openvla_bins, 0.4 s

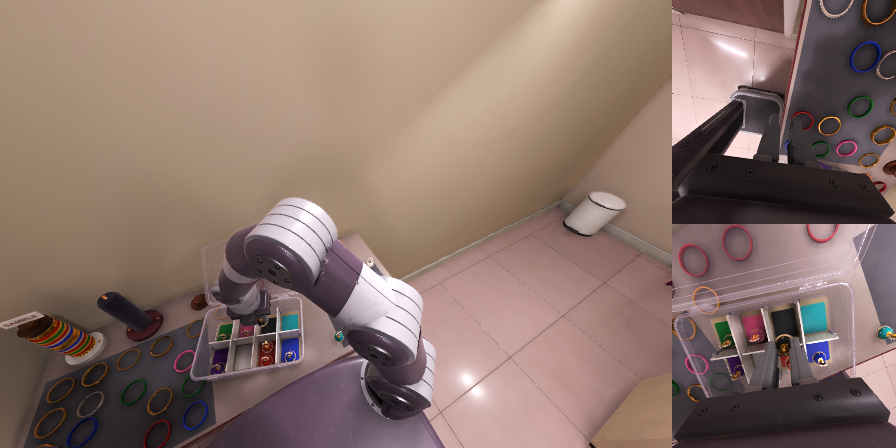R -219 264 642, -2 61 79, 99 -10 10, 19. L -463 478 405, 1 72 70, -44 -62 65, 16. Base. Camera 1615, 0 -72 -70

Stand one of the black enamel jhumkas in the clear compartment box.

128 145 144 128 127 127 1 128 128 128 128 128 128 43 128 128 128
